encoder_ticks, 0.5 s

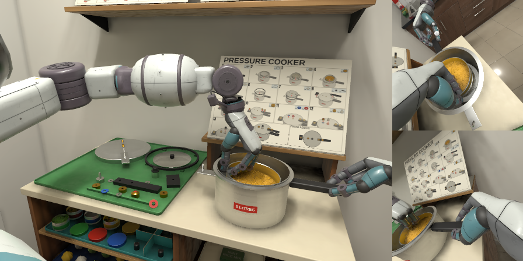R joints 98 61 -53 82 125 -59 10, 827 -321 109, -21 80 -57, 97 25 -1, 11, tips 22 37 153, 23 80 154, 9 55 78. L joints 136 21 -92 85 102 -78 -12, 763 -54 108, -9 37 -92, -23 89 38, 0, tips 22 -46 154, 30 -64 153, 7 -67 154. Torso joints 289. Base. Camera 137 -352 455, 79 52 -32, 56 -83 1
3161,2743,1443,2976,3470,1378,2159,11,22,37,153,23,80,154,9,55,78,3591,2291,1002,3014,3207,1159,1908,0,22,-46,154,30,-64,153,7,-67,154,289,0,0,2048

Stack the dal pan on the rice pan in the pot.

3160,2743,1444,2976,3471,1379,2158,0,25,67,142,28,50,143,9,55,78,3593,2287,997,3016,3204,1153,1918,1,27,-77,140,29,-48,146,7,-56,148,289,0,0,2048
